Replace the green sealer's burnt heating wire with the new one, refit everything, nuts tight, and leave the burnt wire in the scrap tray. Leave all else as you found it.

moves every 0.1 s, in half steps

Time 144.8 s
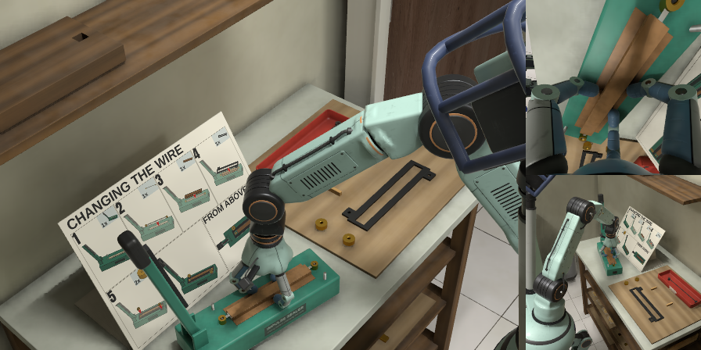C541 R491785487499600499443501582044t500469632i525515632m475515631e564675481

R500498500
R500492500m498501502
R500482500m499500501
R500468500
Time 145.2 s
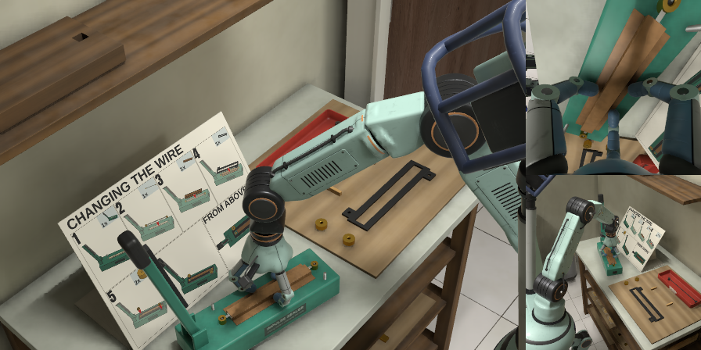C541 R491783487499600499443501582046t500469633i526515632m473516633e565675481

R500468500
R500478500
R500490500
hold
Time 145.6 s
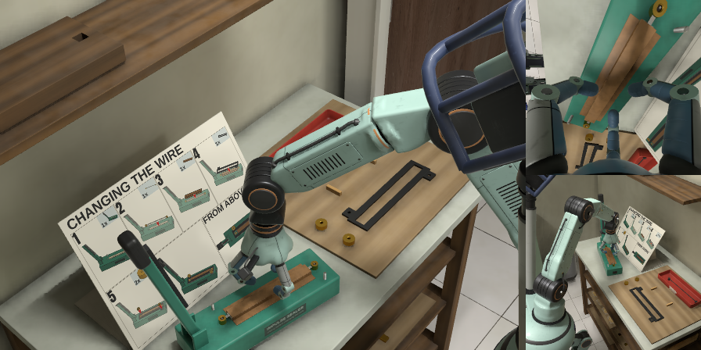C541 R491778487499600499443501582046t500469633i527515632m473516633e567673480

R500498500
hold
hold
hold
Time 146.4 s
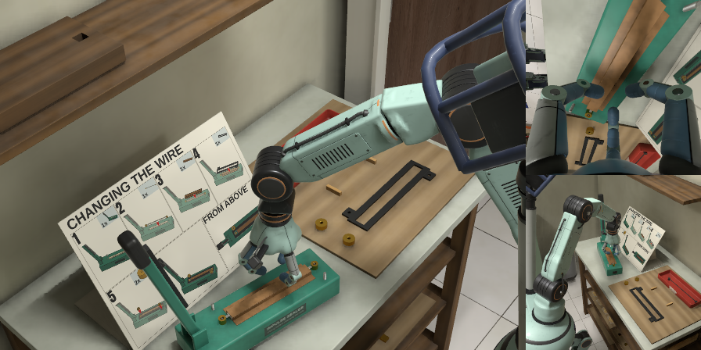C541 R497776493499600499441501581034t500477633i523513633m478513633e571671482

R564494573500494500500t500500499i497498499m502499499
R572496577502494499500t500504497i494496496m506497496
R574498580502492499500t500500499i497499499m503498499
R574500583502492499500t500503498i494497497m506496497
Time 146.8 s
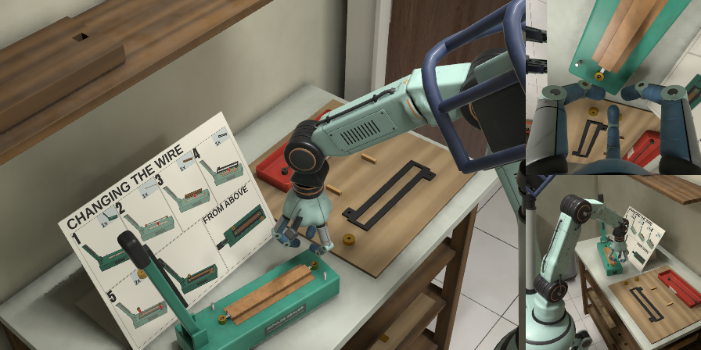C541 R510775508499600499437500578025t500479631i518510631m483510631e581667485

R574500583502492499500t500500501i499500501m500500501
R573500581502492499500t500499502i502501502m497502502
R574500580502494499500t500498502
R575500582502494499500
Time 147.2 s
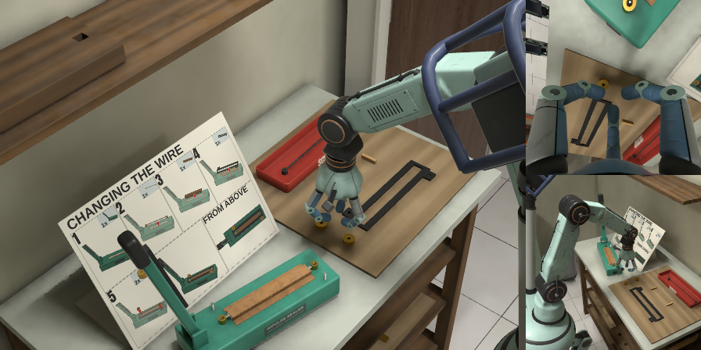C541 R527775525499600498433500574026t500478633i518510632m482511632e588664487

R573500581502492499500
R573502581501492497500
R573502581501494497500
R574502580503494498500
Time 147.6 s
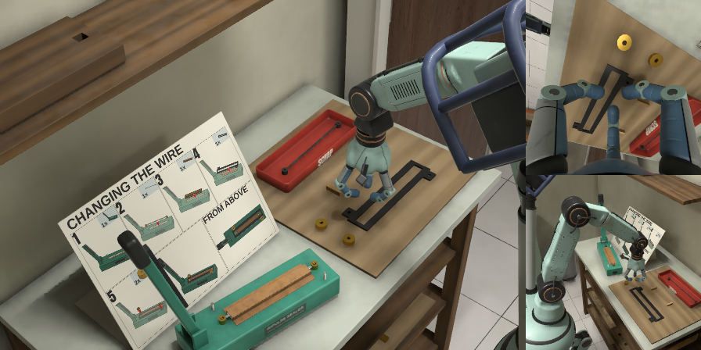C541 R545775545499600498429501570028t500478633i518511633m481511632e592664491

R573508579503492498500
R570520578502492499500
R561542570502494499500
R549562556502496499500
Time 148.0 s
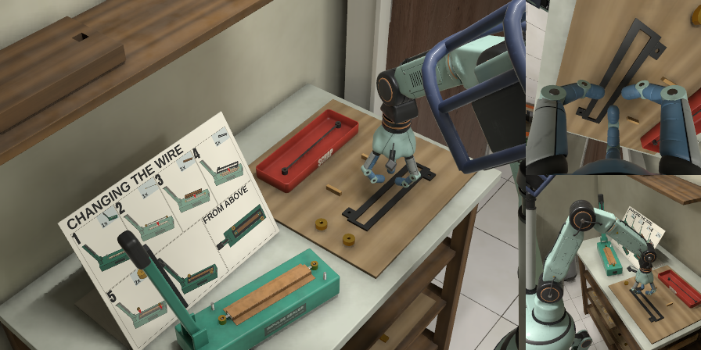C541 R558780559499600498425500567028t500478633i518511633m481511632e592667498

R529562533
R512550514
R502530503
R500514500502500499500
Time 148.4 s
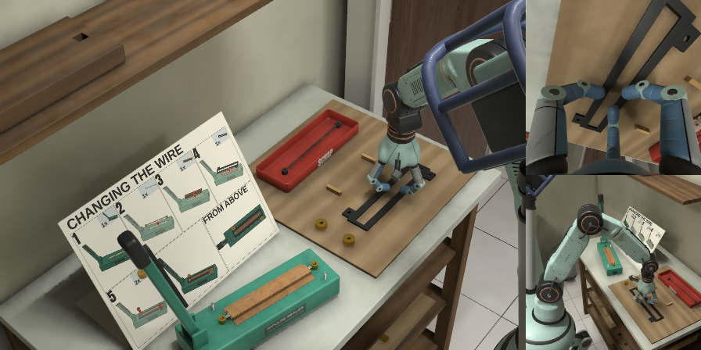C541 R562790564499600499425500566028t500478633i518511633m481511632e590671505

hold
R500502500
R500502500
hold
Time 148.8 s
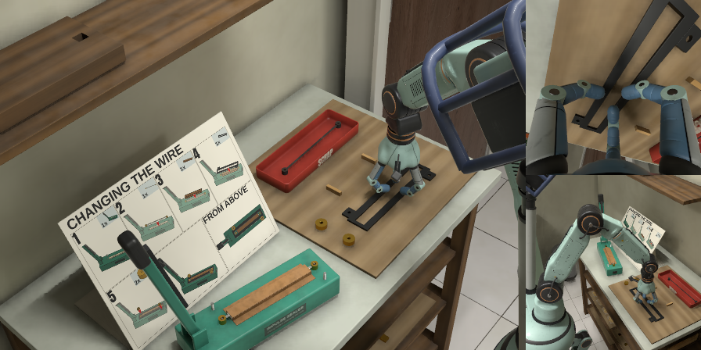C541 R562791564500600499425500566028t500478633i518511633m481511632e590671505

hold
R502510496
R506520494
R505528497
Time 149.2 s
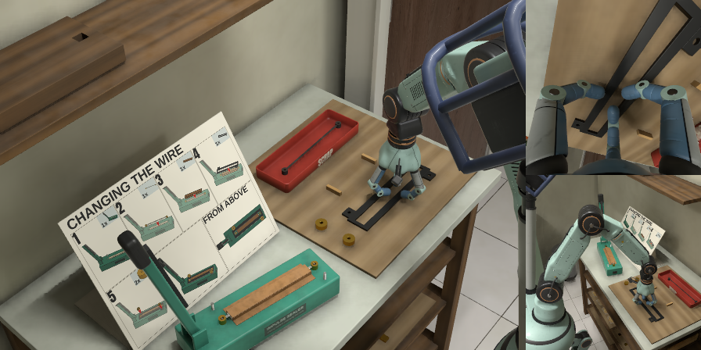C541 R563794563500600499425500566028t500478633i518511633m481511632e589671506

R502528499
R500522500
R500512500
R500504500
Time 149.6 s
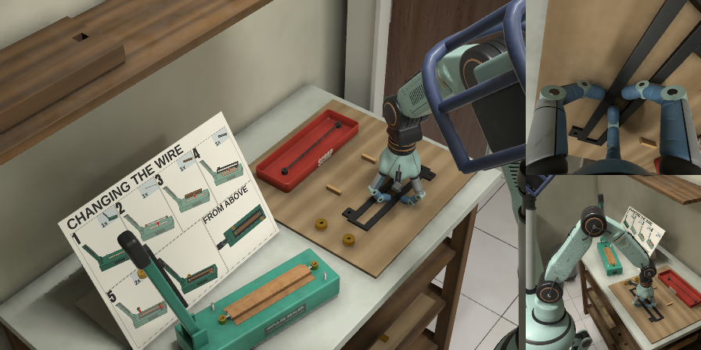C541 R563798563500600499425500566028t500478632i518511633m481511632e588673508

hold
Ri501500500
hold
Rt500505500i496498500m504498500
hold
Ri496498500m504498500
Rt500498500i496497500m504498500
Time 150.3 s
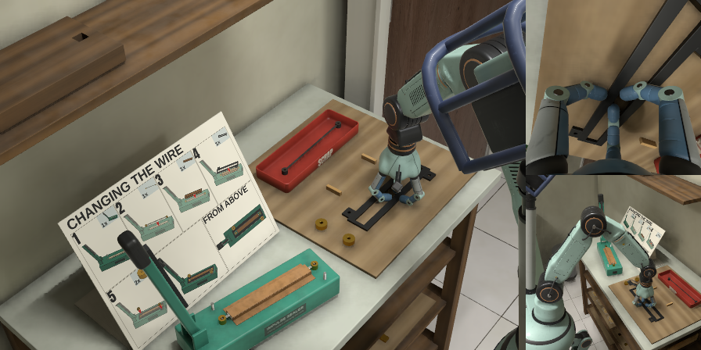C541 R563798563500600499425500566021t500482632i515510632m484510632e588673508

Rm504497500
Rt500500499i499499499m501499499
Rt500504498i497498497m503498497
Rt500507497i494496495m505496495
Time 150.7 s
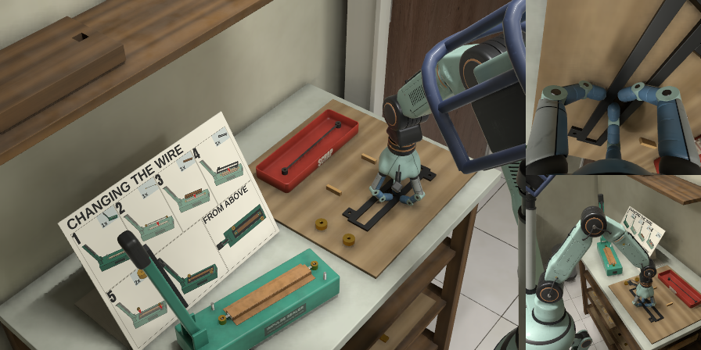C541 R563798563500600499425500566018t500480632i513508632m487509632e588673508

Rt500507497i493495495m506496495
Rm505495497
Rt500507497i496495497
Ri498495498m502495499
Rm502495498
hold
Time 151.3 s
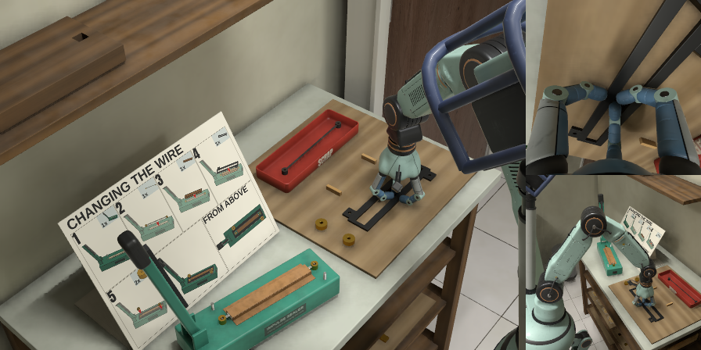C541 R563798563500600499425500566013t500482632i509508630m490508630e588673508

hold
R500500500
R500494500i499494498m501494498
R500484500
R500476500
R500476500
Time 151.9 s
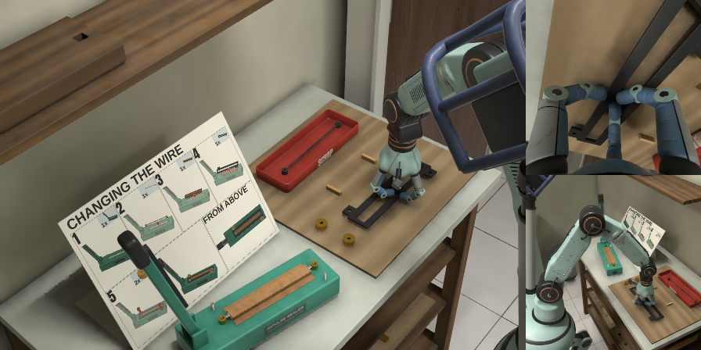C541 R563795563500600499425500566013t500482632i509508631m490508630e589672506

R500480500
R498486501
R500494500
R500498500
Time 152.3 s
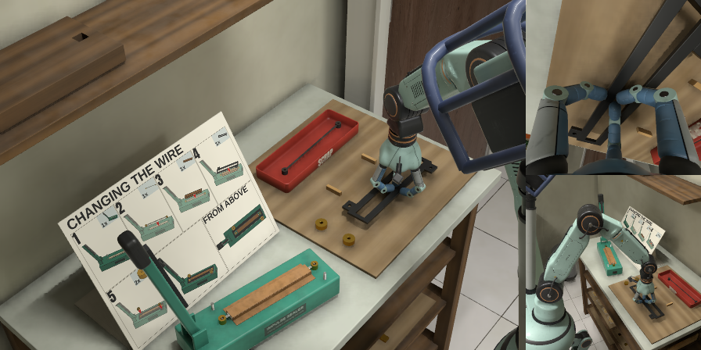C541 R563792563500600499425500566013t500482632i509508631m490508630e590671505

Rt500508495i500493498m500494498
hold
hold
R500486500
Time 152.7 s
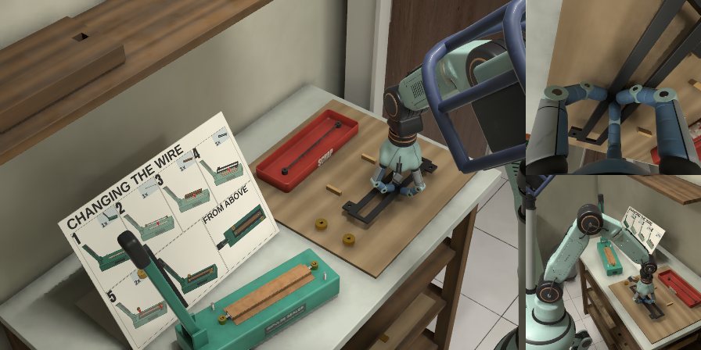C541 R563792563500600499425500566013t500482632i509508631m490508630e590671505

R498470497
R487448484
R475432469500502500500
R456436448500504500500
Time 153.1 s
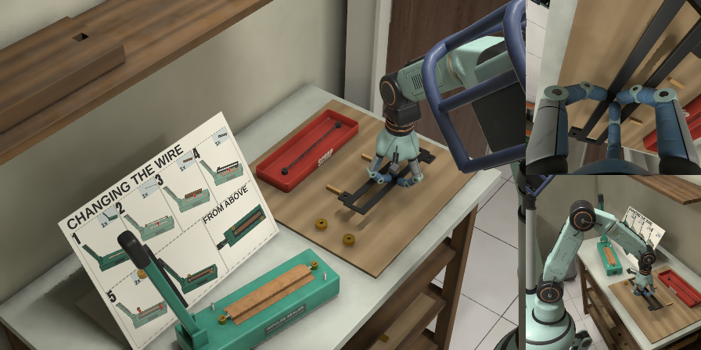C541 R560781559500600500425500566013t500482632i509508631m490508630e592667498

R441452429500506500500i501493498m499494499
R433474420498506501500t500507497i497495496m503496497
R429490417498506501500
R428498416498506501500
